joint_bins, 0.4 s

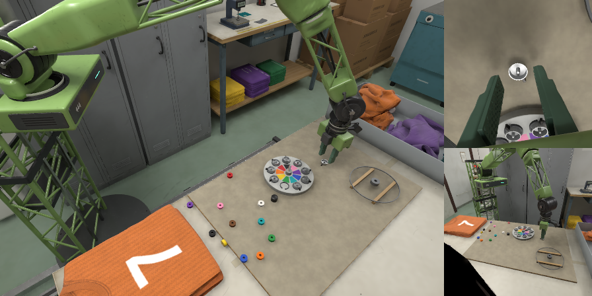R joints 6 68 79 0 33 -30, 1001 -93 39, 0 0 -100, 41 -91 0, 38. Torso joints 849. Base. Camera 580 -760 741, 4 73 -68, 100 -6 -1

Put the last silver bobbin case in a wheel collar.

128 134 125 128 125 128 92 128 128 128 128
